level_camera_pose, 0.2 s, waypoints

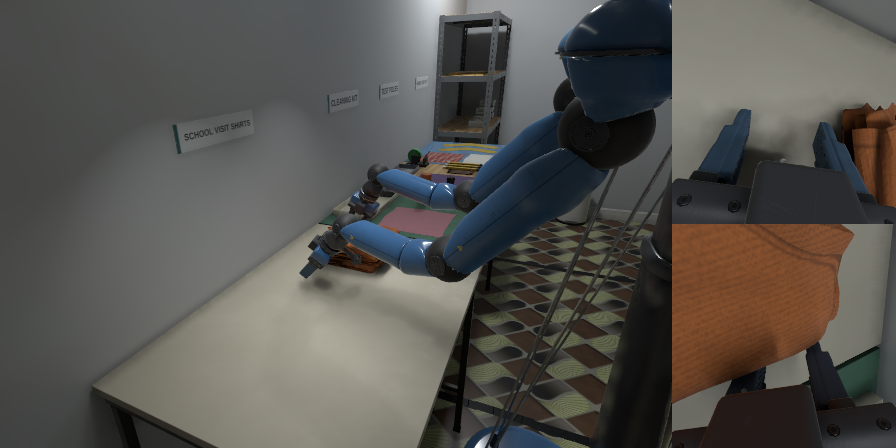R 44 563 1364, -38 90 19, -81 -43 40, 40. L -96 575 1093, -49 74 46, 43 -25 87, 61. Base. Camera 619, -1 37 93, 100 3 0
R511641591462590519419457540040 L476644523451574546543475587061 B500500500

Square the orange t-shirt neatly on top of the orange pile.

L477644525451574546543474587062
